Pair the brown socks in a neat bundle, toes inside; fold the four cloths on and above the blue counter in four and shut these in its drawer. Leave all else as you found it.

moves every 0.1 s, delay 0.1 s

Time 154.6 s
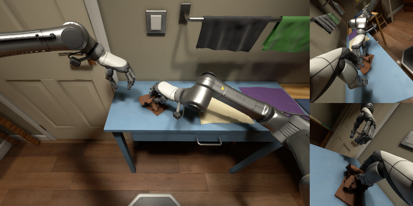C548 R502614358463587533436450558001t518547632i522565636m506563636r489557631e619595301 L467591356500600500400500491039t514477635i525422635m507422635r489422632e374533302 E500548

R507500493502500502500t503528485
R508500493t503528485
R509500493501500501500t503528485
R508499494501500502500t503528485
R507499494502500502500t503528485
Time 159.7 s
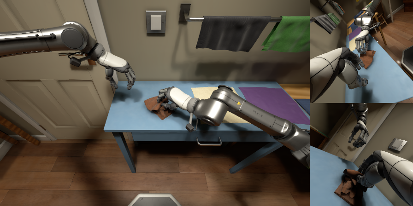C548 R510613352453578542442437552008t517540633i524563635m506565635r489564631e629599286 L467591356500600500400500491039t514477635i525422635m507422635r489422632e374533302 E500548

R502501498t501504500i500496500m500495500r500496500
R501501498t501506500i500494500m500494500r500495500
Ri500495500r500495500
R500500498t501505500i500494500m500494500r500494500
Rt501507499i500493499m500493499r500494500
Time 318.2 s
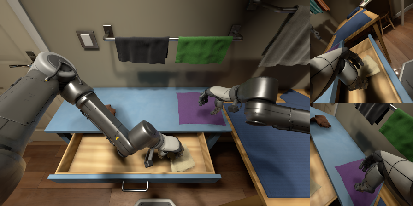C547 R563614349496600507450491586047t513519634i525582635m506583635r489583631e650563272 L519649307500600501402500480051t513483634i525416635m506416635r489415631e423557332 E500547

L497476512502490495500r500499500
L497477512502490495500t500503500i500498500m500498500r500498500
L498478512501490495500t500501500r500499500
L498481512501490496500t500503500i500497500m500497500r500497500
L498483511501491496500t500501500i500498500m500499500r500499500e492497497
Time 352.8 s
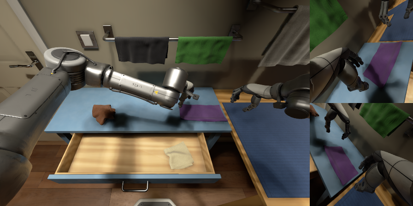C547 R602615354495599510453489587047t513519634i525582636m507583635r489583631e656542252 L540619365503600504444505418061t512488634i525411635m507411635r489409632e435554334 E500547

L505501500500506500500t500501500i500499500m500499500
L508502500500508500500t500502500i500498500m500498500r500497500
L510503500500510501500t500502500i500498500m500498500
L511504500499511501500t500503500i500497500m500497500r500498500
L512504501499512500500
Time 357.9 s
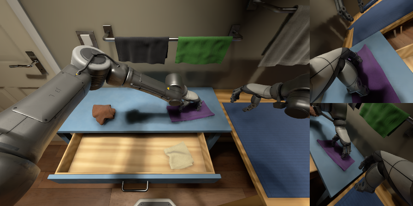C547 R602615354495599510453489587047t513519634i525582636m507583635r489583631e656542252 L550644369501600501404501473085t510500633i525398635m506399635r488397632e451554334 E500547

L483500500500489500500
L483500500500487500500
L483500500500486500500m500501500
L483500501500486500500
L482500502500486500500
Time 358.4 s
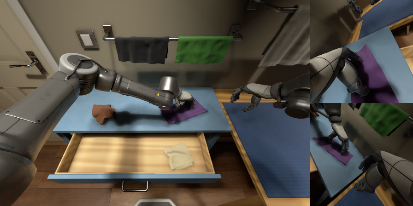C547 R602614354495599510453489587047t513519634i525582636m507583635r489583631e656542252 L542643370501600500412501453085t510500633i525398635m506399635r488397632e440560334 E500547

L484500501500486500500
L485500501500486501500m500500501
L486500500500488501500
L487500500500489500500
L489500501500490500500
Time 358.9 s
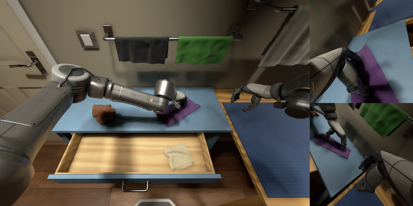C547 R602614354495599510453489587047t513519634i525582636m507583635r489583631e656542252 L534643371501600501426501433086t510500633i525398635m507398636r488397632e432567332 E500547

L491500500500493501500
L495500500500496501500e501499500
Lm500501500e504498501
L499500499
Lm500500499
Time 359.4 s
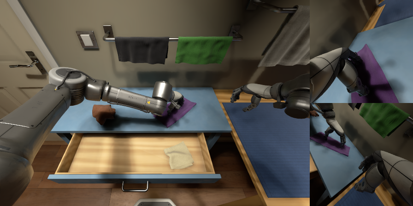C547 R603615354495599510453489587047t513519634i525582636m507583635r489583631e656542252 L531644372501600501434501425085t510500633i525398635m507398636r488397632e430568331 E500547

hold
L498500499499498500500
L497500499499495500500
L496500500500492500500
L496500500500490500500
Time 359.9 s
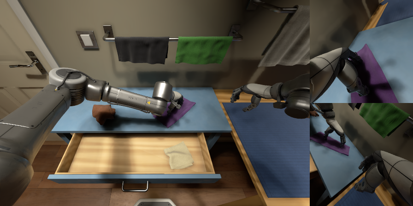C547 R602615354495599510453489587047t513519634i525582636m507583635r489583631e656542252 L530644372500600501438501422086t510500633i525398635m507398635r488397632e430569331 E500547

L495500500500489500500m499501501
L494500500500488500500
L493500499500486500500
L493500500500485500500e507505500
L493500500500484501500
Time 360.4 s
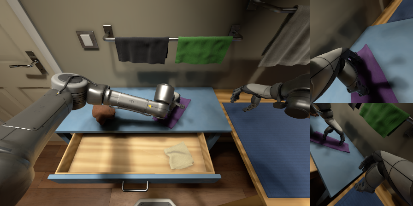C547 R602615354495599510453489587047t513519634i525582636m507583635r489583631e656542252 L528644372501600501457501410086t510500633i525398635m506398635r488397632e430573330 E500547

L493500501500484501500
L493500500500484500500
L493500500500485500500
L493500500499486501500
L493500500499486501500
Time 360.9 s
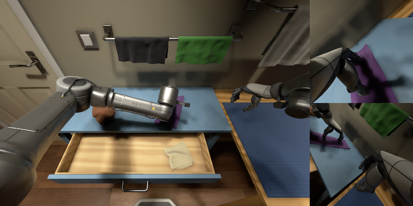C547 R602614354495599510453489587047t513519634i525582636m507583635r489583631e656542252 L525643373500600501483501401085t510500633i525398635m506398635r488397632e433576330 E500547

L494500500500487500500e509502500
L495500500500489500500m499500500
L496500500500492500500
L497500499500494500500
L497500499500496501500m500499501
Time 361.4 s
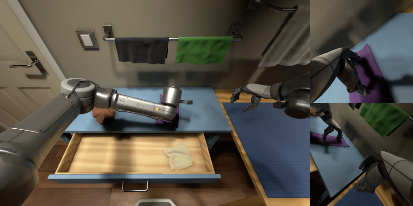C547 R602615354495599510453489587047t513519634i525582636m507583635r489583631e656542252 L522644373500600501503501400085t510500633i525398635m506398635r488397632e436577329 E500547

hold
hold
hold
L499500499499499500500
L499500499499497499500
L500500499499495499500
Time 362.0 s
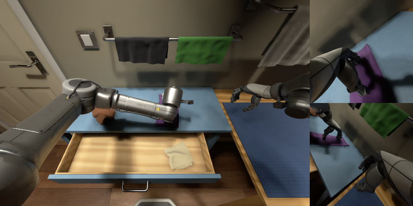C547 R602615354495599510453489587047t513519634i525582636m507583635r489583631e656542252 L522644373499600501506501400086t510500633i525398635m506398636r488397632e437578329 E500547

L500500499500494500500m500500499
L499501499500494500500
L499500500499496500500
L499500499499498500500
L499500499500499500500
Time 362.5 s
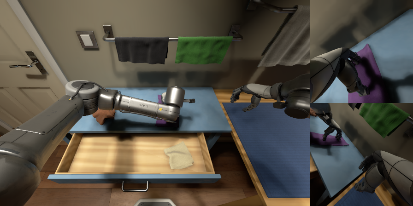C547 R602615354495599510453489587047t513519634i525582636m507583635r489583631e656542252 L522644373500600501515501401086t510500633i525398635m507398635r488397632e439579329 E500547

Lm500500501
Lm500501501
L499499499t500499501i500501500m500502501r500501500
L499495498
L499490498500501500500t500498500i500501500
L500485497t500496500i500502500r500504500
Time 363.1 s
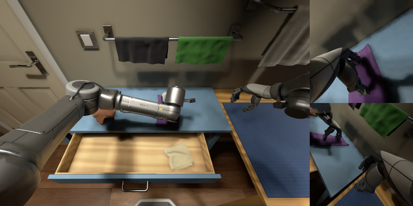C547 R602615354495599510453489587047t513519634i525582636m507583635r489583631e656542252 L522643373500600501516501401085t510500634i525399635m507399636r488398632e439579329 E500547

L499483497500501500500t500488501i499507501m500502500r500505500
L499485496500502500500t500499500i500502500r500501500e499490503
L499489495t500496500i500502500r500501500
L499494493500502500500t500489499i500506500m500504499
L499497491501502500500t500501500i500501500m500503500r500503500
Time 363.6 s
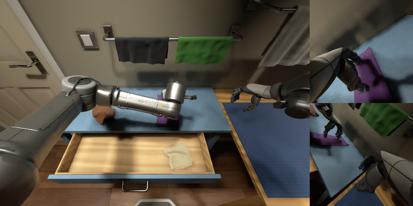C547 R602615354495599510453489587047t513519634i525582636m507583635r489583631e656542252 L522636371499600501513501401075t511493634i525403636m507401636r488401632e437575330 E500547

L498499488502502500500t499500500i500501500
L497500485503502500500t499505499i500500499m500503500r500503500
L496501482504503500500
L496501480505503500500m500501500
L496501478505503500500t500499500i500501500r500502500e495503499
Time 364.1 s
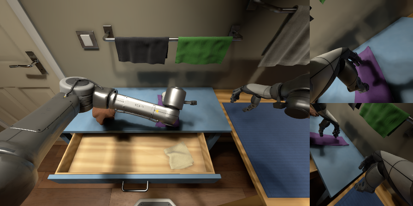C547 R602615354495599510453489587047t513519634i525582636m507583635r489583631e656542252 L521636365500600506509506401069t512491634i525407635m507406635r489405632e435577330 E500547

L496501477505504500500t500493500i500504500m500502500r500504500
L495501477506504501500t500498501i500502501m500502500r500501500
L495501477506503500500t500497500i500504500m500505500r500503500
L495501477506503500500t500495500i500504500m500501500r500503500
L495502477506503500500t501486499i500508500m500503500r500504500e500505498
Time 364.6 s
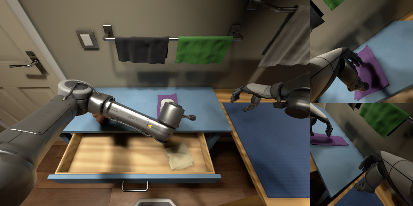C547 R602614354495599510453489587047t513519634i525582636m507583635r489583631e656542252 L520636354500599517503517401063t512488634i525410636m507409635r489408632e432579328 E500547

L496502479506503501500t500499500i500501500m500503500r500502500
L496501481505503501500t500498500i500503500r500503500
L497501484504502500500t499504500i500499500m500504500
L497501487503502500500
L498500492
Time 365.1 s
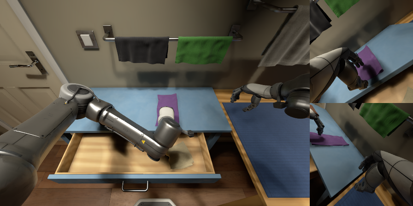C547 R602614354495599510453489587047t513519634i525582636m507583635r489583631e656542252 L518638344501596527498527404051t513482634i525415635m507413635r489413632e432582327 E500547

hold
hold
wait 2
L499502499
L499506499
L499509499e502503499
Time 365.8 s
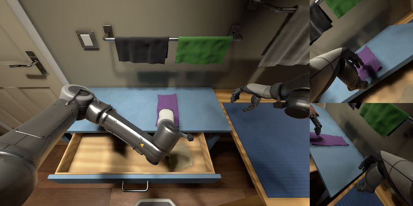C547 R602614354495599510453489587047t513519634i525582636m507583635r489583631e656542252 L518638343501596528496528404053t513484634i525415635m507415635r489414632e432583327 E500547

L499510499e502503499
L499510499e502504498
L499511499e501505498
L499509499
L499506499t500499500i500502500m500502500r500502500
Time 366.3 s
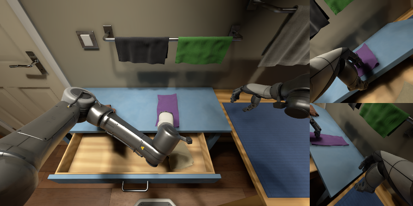C547 R602615354495599510453489587047t513519634i525582636m507583635r489583631e656542252 L518644343501596528496528404053t513484634i525415635m507415636r489414632e432586326 E500547

L499503498501500500500t500497500m500501500
L499501497502500500500t500493500i500504500m500502500r500506500
L499500496503500500500t500498500i500502500m500503500r500503500
L499500496503500499500t500499500m500502500r500504500
L499500496503500499500t500495499i500504499m500503499r500505500
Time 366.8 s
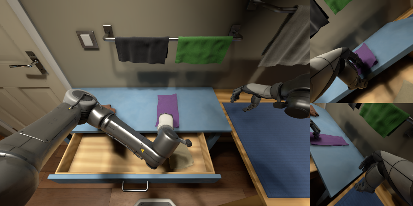C547 R602614354495599510453489587047t513519634i525582636m507583635r489583631e656542252 L518646342501595530496530405046t514479634i525418635m507417636r489419632e433587325 E500547

L499500496503500500500t500498500i500503500m500503500r500503500
L500499496504500500500t500497500i500504500m500505500r500502500
L500499495504500500500t500498500i500504500m500505500r500502500
L499500495504500500500t500497500i500504500m500505500
L499500496504500500500i500501500m500501500r500504500
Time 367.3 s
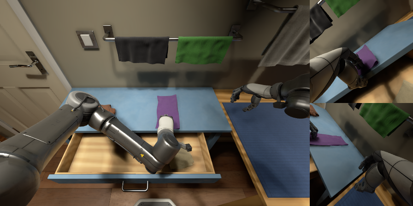C547 R602614354495599510453489587047t513519634i525582636m507583635r489583631e656542252 L518646340501593536496536407038t514476634i525423635m507422635r489423632e434589325 E500547

L499500496505500499500t500501500m500501500r500502500
L499500496505499499500t500498501i500503501m500504500r500503500e506501500
L500500495506500500500t500497500i500504500m500505500r500502500e507502500
L500500495506500500500t501496500i500505500m500506500r500504500e507503499
L499500495507500500500t501495500i500504500m500505500
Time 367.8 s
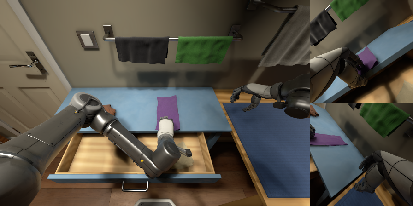C547 R602614354495599510453489587047t513519634i525582636m507583635r489583631e656542252 L518646339502590544497544410031t515473634i525427636m507426636r489427632e437591324 E500547

L499500496507500500500t500498499i500502499m500501499r500504500
L499500496507500500500t500493499i500505499m500502499r500505500
L499500495506500499500t500499500i500503500m500504500r500503500
L499499496t500498501i500503501r500503500
L499498497501500500500t500498501i500503500m500505500r500503500
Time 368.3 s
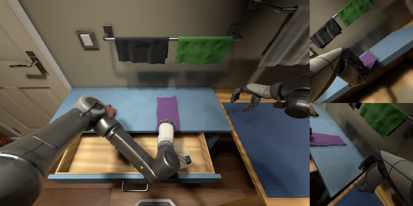C547 R602615354495599510453489587047t513519634i525582636m507583635r489583631e656542252 L518646337502583555497555417019t516466633i525433635m507431635r489434632e440594323 E500547

L499497497i500505500m500506500r500503500
L500498497t501495500
L500498497t500497499i500501499m500501499r500503500
Lt501493498i500503499m500502499r500505500
Lt501490497i499506498m500504498r500505500
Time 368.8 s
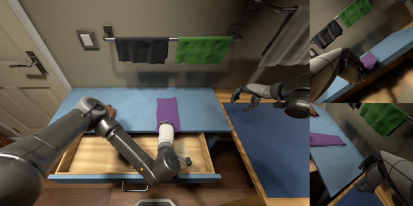C547 R602614354495599510453489587047t513519634i525582636m507583635r489583631e656542252 L518645336502583556497556417009t516463634i525437635m507437636r489438632e440594323 E500547

Lt501490497
Lt500493498
Lt500494499
Lt500495499
Lt500494498i500505499r500501500
Lt500494498m500503500
Lt500494498
L499500500t500494498i499505498r500501500
Lt500493498i499506498m499503499
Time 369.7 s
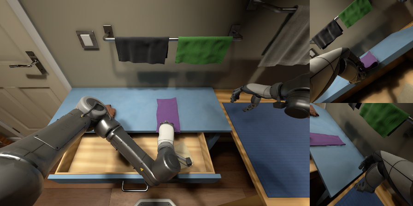C547 R602614354495599510453489587047t513519634i525582636m507583635r489583631e656542252 L518645336502583556497556417000t518456633i525440635m507440635r489444632e440594323 E500547

Lt500493498r500501500
Lt500493498
Lt500493497m500503499
Lt500492497
L499500499t500492498r500501500
L499497499499500500500t500492498
L499494499497500500500t500492498
L499490499496500500500t500492497m500504498
L499488498495500500500t500492497i499507498e498491504
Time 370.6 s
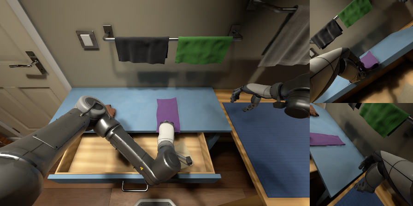C547 R602615354495599510453489587047t513519634i525582636m507583635r489583631e656542252 L518643336502585553497553416000t518456633i525440635m506440635r489445632e440594323 E500547

L499486498495500500500t500492497m500504499
L499485499494500500500t500492497
L499485500494500500500t500492497r500501500
L499486500494500501500t501491497
L499486501494499501500t501491497
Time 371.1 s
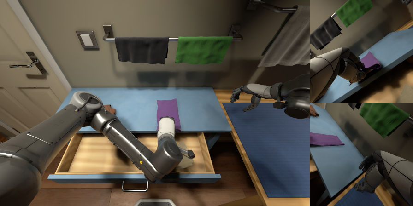C547 R602615354495599510453489587047t513519634i525582636m507583635r489583631e656542252 L518637336502590544497544410000t517457633i525441635m506441635r489446632e437589325 E500547

L500486501494500500500t501491497e496490504
L499485502493500500500t501491497e495488505
L499485502493500500500t501491497
L499485503493500500500t501491497
L499486503493500500500t501491497
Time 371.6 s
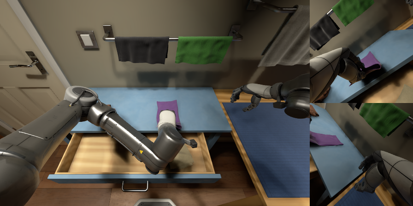C547 R602614354495599510453489587047t513519634i525582636m507583635r489583631e656542252 L518630336501595532497532405000t517457634i525441635m506441635r489446632e435585327 E500547

L499488504493500500500t501491497
L499489505493500500500t501491497
L499491506493500501500t501491497
L499492508492500501500t501491497e495489503
L500492510491500500500t501491497e494489503
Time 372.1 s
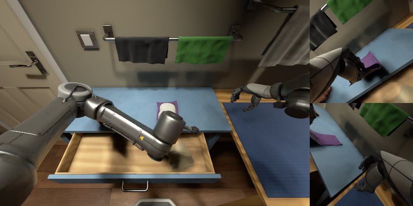C547 R602614354495599510453489587047t513519634i525582636m507583635r489583631e656542252 L518625339500598519497519402000t517457634i525441635m506441635r489446632e432581328 E500547

L500491512491500500500t501491497e494489503
L500493513492500500500t501491497e496492502
L499493514492500500500t501491497e495491502
L499494513492500500500t501491497e496492502
L500495512493500500500t501491497e497493502
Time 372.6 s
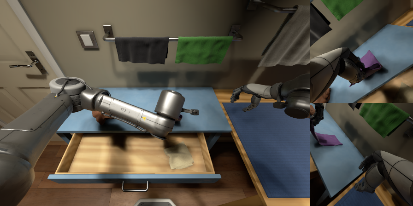C547 R602615354495599510453489587047t513519634i525582636m507583635r489583631e656542252 L518621346499600503497503400000t517457634i525441635m506442635r489446632e429576329 E500547

L500496510494500500500t501491497
L499497508496500500500t501491497
L499498504498500499500t501491497
Lt501491497
Lt501491497
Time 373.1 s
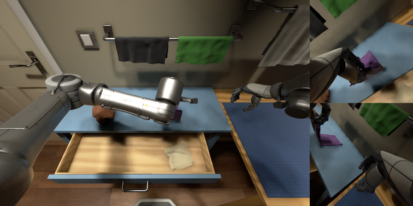C547 R602614354495599510453489587047t513519634i525582636m507583635r489583631e656542252 L518620350500600494497494400000t517457634i525441635m506442635r489446632e428573330 E500547

Lt501491497
L499499499t501491497
Lt501491497
Lt501491497
L499499501t501491497
L499500504499500500500t501491497
L499501508497500500500t501491497
L499502511496499500500t501491497
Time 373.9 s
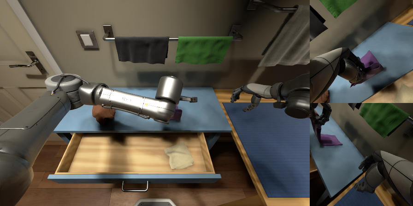C547 R602614354495599510453489587047t513519634i525582636m507583635r489583631e656542252 L518620351500600493497493400000t517457634i525441635m506442635r489446632e428573330 E500547

L500502513496499500500t501491497
L500503514496500500500t501491497
L500503515496500500500t501491497
L499503516495499500500t501491497
L500504515495499500500t501491497
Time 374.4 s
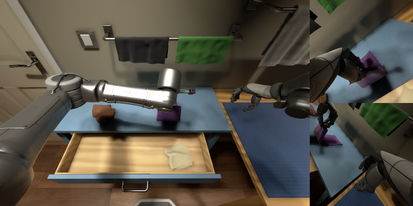C547 R602614354495599510453489587047t513519634i525582636m507583635r489583631e656542252 L519622358499599485498485401000t517457634i525441635m506442635r489446632e428572330 E500547

L500504515496500500500t501491497
L500504514496500500500t501491497e506495502
L499504513496499500500t501491497
L499505512496499500500t501491497
L500506512496499500500t501491497
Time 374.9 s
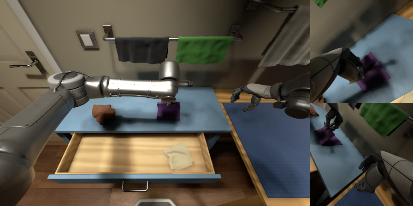C547 R602615354495599510453489587047t513519634i525582636m507583635r489583631e656542252 L519625366499597476499476403000t517457634i525441635m506442635r489446632e431571331 E500547

L500506513496499499500t501491497
L500507513496499499500t501491497
L499507512496500500500t501491497
L499507510497500500500t501491497
L500507509497500500500t501491497
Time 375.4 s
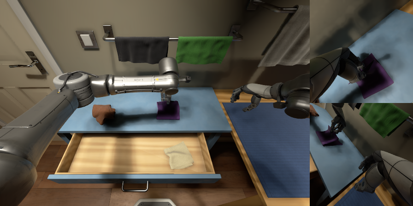C547 R602615354495599510453489587047t513519634i525582636m507583635r489583631e656542252 L519629373500595468500468405000t517457634i525441635m506442635r489446632e435572331 E500547

L500508508497499500500t501491497
L499507507497499500500t501491497
L499507506497500500500t501491497
L499507505497500500500t501491497
L500507505497500499500t501491497
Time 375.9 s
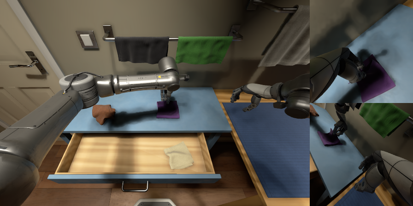C547 R602614354495599510453489587047t513519634i525582636m507583635r489583631e656542252 L519634377500592462500462408000t517457634i525441635m506442635r489446632e439573331 E500547

L499507505497500499500t501491497
L499508504497500500500t501491497
L499507504497500500500t501491497
L500506503498500500500t501491497
L499505502498500500500t501491497
